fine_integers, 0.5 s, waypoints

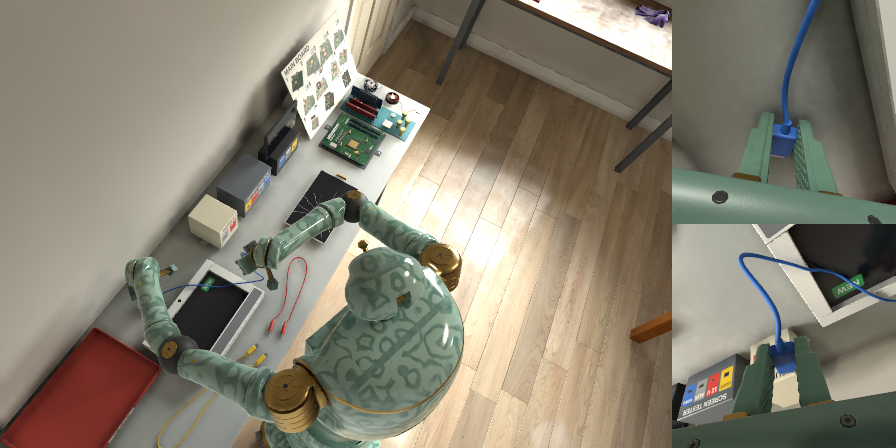R 461 41 176, 42 1 -91, 0 100 1, 19. L 596 317 14, 3 10 -99, -96 29 0, 19. Base. Camera -41 432 1525, 28 -43 -86, -67 -73 15
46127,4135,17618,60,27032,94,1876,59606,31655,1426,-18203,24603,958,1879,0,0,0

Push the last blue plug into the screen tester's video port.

46102,-11846,24325,87,27077,16,0,57312,29498,15690,-12116,26987,1229,980,-10,3,1
